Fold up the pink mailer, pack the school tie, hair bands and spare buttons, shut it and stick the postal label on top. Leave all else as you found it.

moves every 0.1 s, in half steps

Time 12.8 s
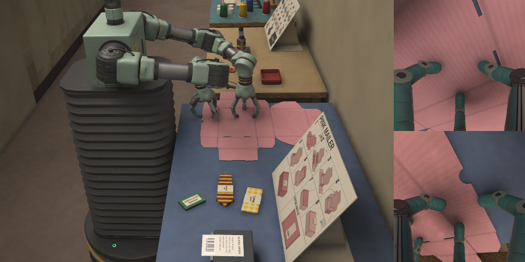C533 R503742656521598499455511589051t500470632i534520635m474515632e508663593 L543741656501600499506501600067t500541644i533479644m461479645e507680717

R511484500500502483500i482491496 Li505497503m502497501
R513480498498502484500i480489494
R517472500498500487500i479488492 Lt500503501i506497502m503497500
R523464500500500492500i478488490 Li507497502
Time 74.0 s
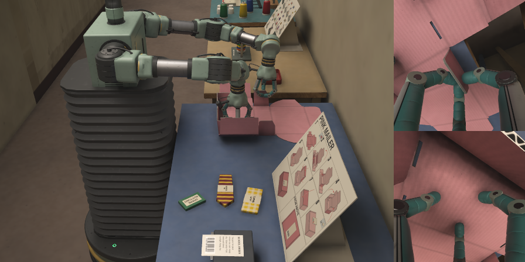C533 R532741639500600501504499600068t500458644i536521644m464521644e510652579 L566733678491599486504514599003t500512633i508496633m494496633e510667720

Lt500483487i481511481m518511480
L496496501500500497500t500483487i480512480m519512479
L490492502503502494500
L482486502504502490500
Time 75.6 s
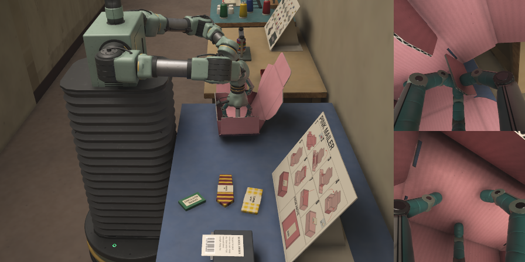C533 R532741639500600502503498600069t500461644i540522644m463520644e510652579 L544730678534594498505501600000t500509631i505494632m494495632e498671744

Rt500498501i497504501 L477536497
L491528497501500499500
Rt500497501i496503501m497500501
hold
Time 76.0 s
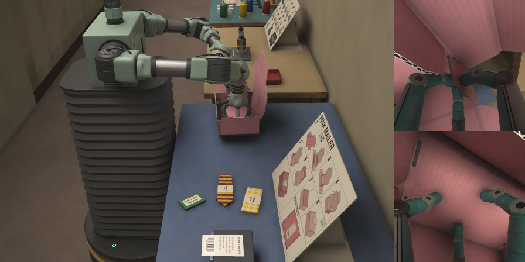C533 R532741639500600502503498600069t500461644i539522644m462520644e510653579 L540733677538592498503500600000t500509631i505494632m494494632e496673744

Ri495503501m497501501
Rt500496501i494503501
Rm498501501
R497516494t500500498i493499497m502500497
R497480494t500504499i489495499m508497499
R499434496t500511497i482490496m517492496
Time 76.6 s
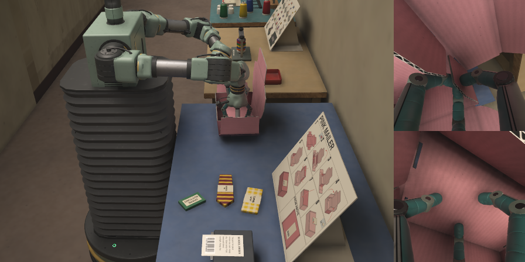C533 R532741639499600501503499600060t500463642i532520643m466519643e510653579 L541734677538592498503500600000t500509631i505494632m494495632e496673744

R500386497t500513496i482489494m519490494
R496360499t500507496i490494495m511494495
R493360496t500491501i511506501m490506501
R494400494
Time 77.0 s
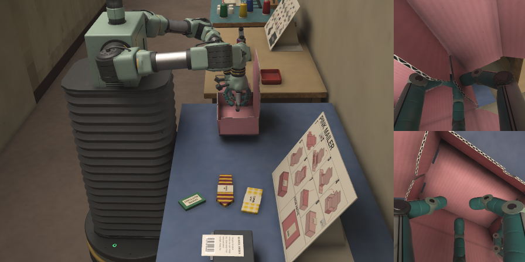C533 R532719638500600501504499600046t500466640i526515640m474515640e509639576 L542735677538592498504500600000t500509631i505494632m494495632e496674744

Ri512506502
hold
hold
R499498499 L499498499500500500500
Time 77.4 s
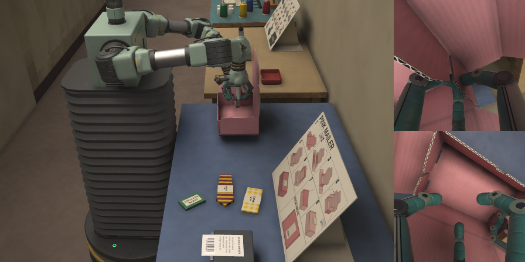C533 R532716638500600501504499600061t500461641i534519641m467519641e508634575 L542735677538592498504500600000t500509631i505494632m494495632e496674744

hold
hold
hold
hold
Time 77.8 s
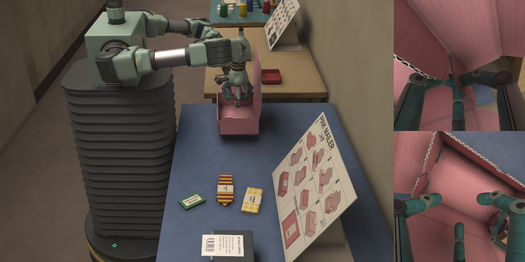C533 R532716638500600501504499600062t500461641i534519641m466519641e508634575 L542734677538592498504501600000t500509632i505494632m494495632e496674745

R497476494 L491504497501500501500
R496454484 L489508497503500503500
R497432458
R495430425
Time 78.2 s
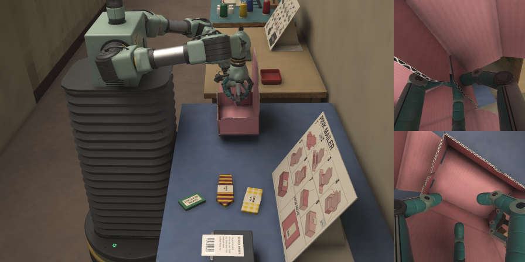C533 R532709635500600501504499600062t500461641i534519641m466519641e507630573 L541735677538592499504500600000t500509632i505494632m494495632e496674744

R497444394503500500500
R499464376506500500500
R500488371517498500500
R499502378528498500500
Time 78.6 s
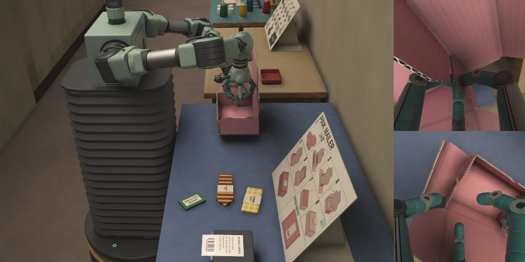C533 R532703615500600506503494600062t500461641i534519641m466519641e502626554 L541735677538592499504500600000t500509632i505494632m494495632e496674744

R499514398540496500500
R499518415545498499500
R499522432547496501500
R499524443547498501500
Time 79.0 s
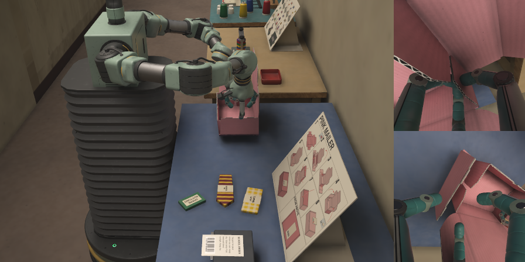C533 R532706602500595531501469595062t500461641i534519641m466519641e491636531 L541735677538592499504500600000t500509632i505494632m494495632e496674744

R501528450548498499500
R501534456548498499500
R504544462547498498500
R505554469547498498500
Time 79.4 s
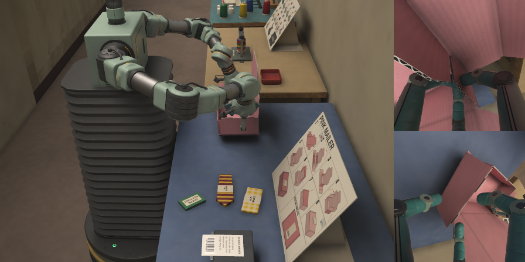C533 R533712595500583556500444583062t500461641i534519641m466519641e481649518 L541735677538592499504500600000t500509632i505494632m494495632e496674744

R508572480547500498500
R508584497545500499500
R506574528537500500500
R502552558525500500500
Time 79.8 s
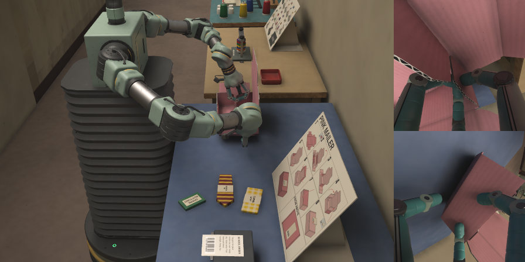C533 R534725596499567574500426567062t500461641i534519641m466519641e476665516 L541735677538593499504500600000t500509632i505494632m494495632e496674744

R498524571517500500500
R497508569513502498500
R497492575514502500500
R495480585514500500500
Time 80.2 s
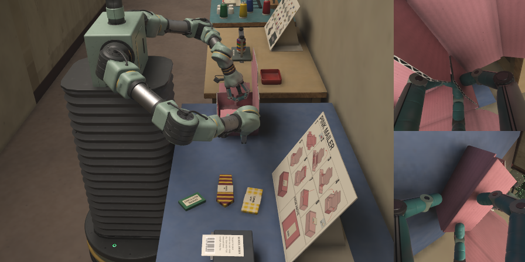C533 R535726608501560580500420560062t500461641i534519641m466520641e478671520 L541735677538592499504500600000t500509632i505494632m494495632e496674744

R497476589
R497480578
R498494554e529494528
R498508531497500500500e521494521
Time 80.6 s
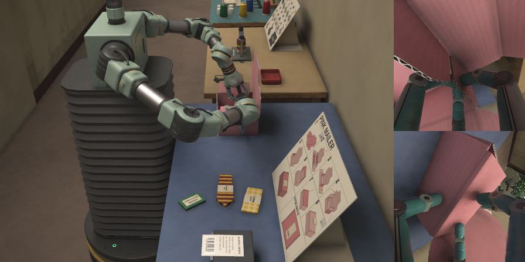C533 R534723620500558582500418558062t500461641i534519641m466520641e483672525 L541735677538592499504500600000t500509632i505494632m494495632e496674744

R499522516490500502500m499499500e520492520
R497530511482500502500e523490522
R497528514473500502500
R497520514466500500500
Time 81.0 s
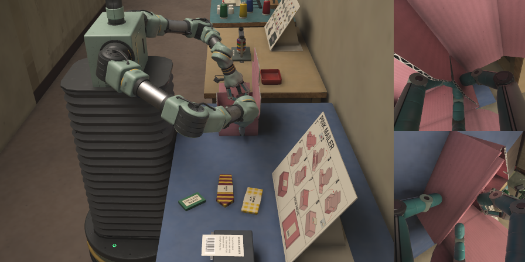C533 R534728621500566575500425566062t500461641i534520641m466520641e486669528 L541735677538592499504500600000t500509632i505494632m494495632e496674744

R497512514462500499500
R497510514462500499500
R497508514462500499500i500499501
R497506511462500499500
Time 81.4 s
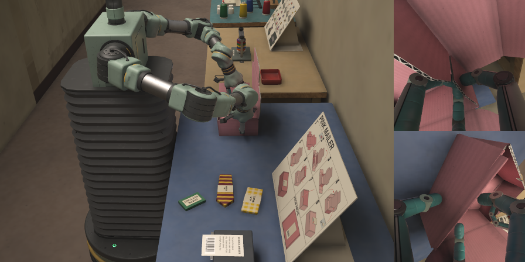C533 R534730623500581559500441581063t500461641i534521641m466520641e493660534 L541735677538592499504500600000t500509632i505494632m494495632e496674744

R497504511463500500500
R497504511463500500500i500498500m501499500
R499504510463500500500m501500500
R497502509465500499500
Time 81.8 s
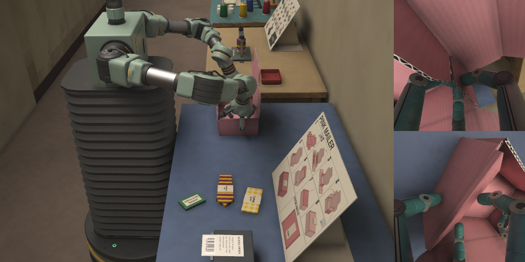C533 R534731624500591541500459591063t500460641i534520641m466519641e499651543 L541735677538593499504500600000t500509632i505494632m494495632e496674744

R497500506473500499500
Rt500502500i500498500
Rt500503499
hold
